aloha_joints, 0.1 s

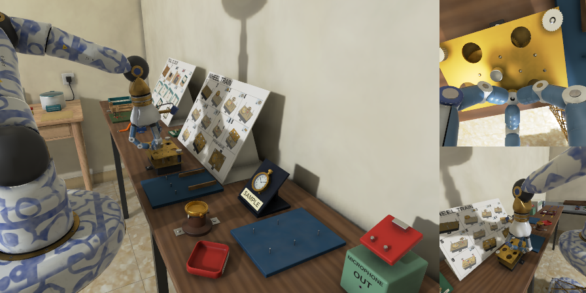R joints -103 52 -82 116 59 62 130, 366 288 933, 10 3 -99, -70 -71 -9, 13, tips 0 -14 133, 13 6 132, -12 7 132. Torso joints 523. Base. Camera 189 -604 1303, 39 84 -38, 90 -43 -1
[-1.804, 0.902, -1.424, 2.033, 1.036, 1.086, 2.273, 0.09, 0.000, -0.014, 0.133, 0.013, 0.006, 0.132, -0.012, 0.007, 0.132, 0.523, 0.000, 0.000, 0.000]

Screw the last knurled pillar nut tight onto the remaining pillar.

[-1.804, 0.905, -1.419, 2.030, 1.035, 1.084, 2.269, 0.00, 0.000, -0.012, 0.132, 0.010, 0.005, 0.131, -0.010, 0.006, 0.132, 0.522, 0.000, 0.000, 0.000]
